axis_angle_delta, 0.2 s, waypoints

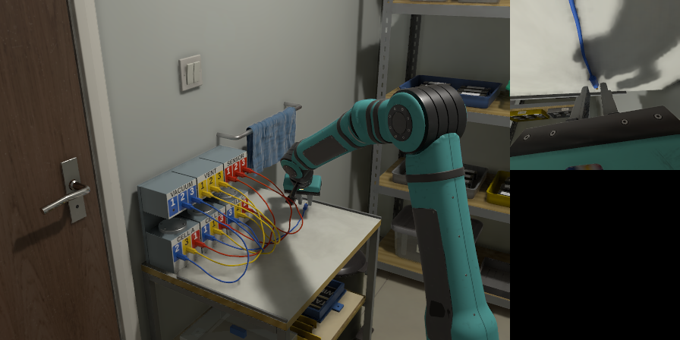R 812 -253 33, 33 -43 -84, 79 61 0, 20. Base. Camera -283 763 769, 74 -55 -39, -61 -79 -2

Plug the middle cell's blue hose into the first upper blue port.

position: 0.1 -0.1 -0.6; rotation: -0.84 -0.07 0.54 0.2
base: 0.0 0.0 0.0
